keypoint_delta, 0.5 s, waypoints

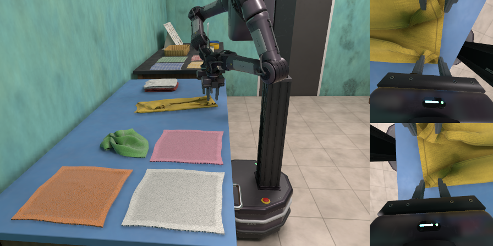R 110 477 1501, 2 99 -14, -99 0 -13, 33. L 127 478 1387, -2 99 14, 99 0 13, 35. Base. Camera 1285, -2 41 91, 100 4 0

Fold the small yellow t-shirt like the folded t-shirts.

R497528500 L496525500 B500500500
